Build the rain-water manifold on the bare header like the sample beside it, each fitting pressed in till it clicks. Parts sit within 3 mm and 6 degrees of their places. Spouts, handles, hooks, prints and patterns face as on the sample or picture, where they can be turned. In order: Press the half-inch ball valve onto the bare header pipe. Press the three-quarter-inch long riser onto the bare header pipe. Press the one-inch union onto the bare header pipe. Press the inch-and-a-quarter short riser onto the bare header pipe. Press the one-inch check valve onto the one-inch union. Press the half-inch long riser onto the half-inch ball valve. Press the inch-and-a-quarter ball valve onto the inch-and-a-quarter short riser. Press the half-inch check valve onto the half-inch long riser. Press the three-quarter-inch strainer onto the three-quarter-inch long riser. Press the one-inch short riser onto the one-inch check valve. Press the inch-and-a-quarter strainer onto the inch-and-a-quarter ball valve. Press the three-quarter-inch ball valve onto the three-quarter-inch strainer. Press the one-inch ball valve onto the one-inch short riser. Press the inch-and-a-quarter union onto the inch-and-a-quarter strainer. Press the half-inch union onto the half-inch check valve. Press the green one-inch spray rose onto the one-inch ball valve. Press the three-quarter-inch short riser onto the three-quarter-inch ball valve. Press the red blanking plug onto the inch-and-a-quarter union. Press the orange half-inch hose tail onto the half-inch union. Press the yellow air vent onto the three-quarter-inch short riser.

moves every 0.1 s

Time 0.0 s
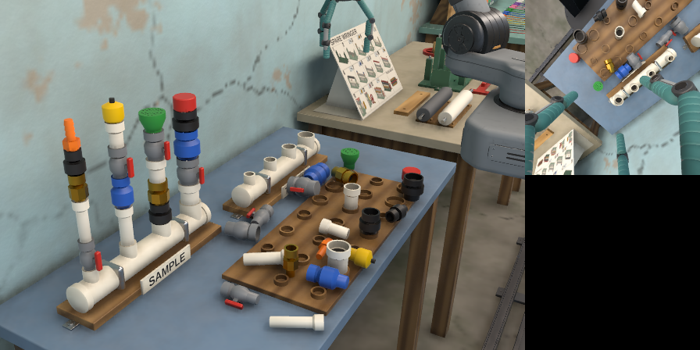C526 R550596636499600501447500415128e586508591

hold
R500497500
R500490500e500491500
R500482500e500482500
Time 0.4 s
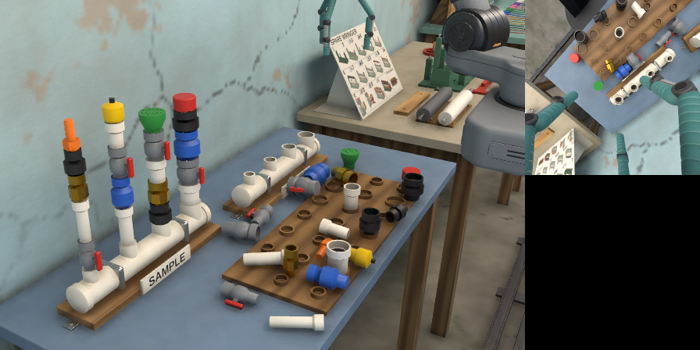C526 R550593636499600501448501415128e586506591

R500478500e500478500
R501478500e500479500
R500481500e500480500
R500488500e499484501
